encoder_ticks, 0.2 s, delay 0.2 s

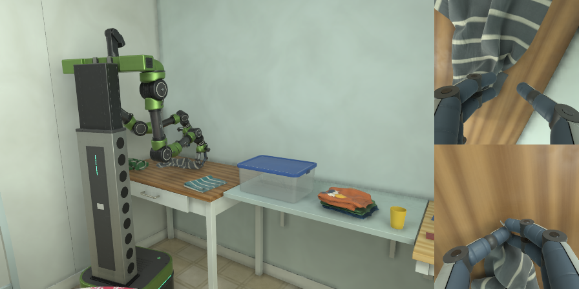R joints 10 -1 110 -7 -73 -168, 492 -306 827, -7 3 -100, -92 38 7, 0, tips 0 -5 141, 12 6 144, -12 6 144. L joints -33 40 65 -18 -73 -151, 655 -113 923, -6 1 -100, 100 -7 -6, 27, tips 0 22 146, 12 -22 147, -12 -21 147. Torso joints 618. Base. Camera -1444 -1243 1400, 90 38 -20, 38 -92 -2
2164,2031,3298,1967,1217,136,0,0,-5,141,12,6,144,-12,6,144,1676,2506,2788,1844,1218,331,27,0,22,146,12,-22,147,-12,-21,147,618,0,0,2048

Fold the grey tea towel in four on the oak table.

2164,2031,3298,1967,1217,136,0,0,10,133,12,-8,137,-12,-8,137,1638,2554,2601,1817,1354,398,26,0,22,146,12,-22,147,-12,-21,147,618,0,0,2048
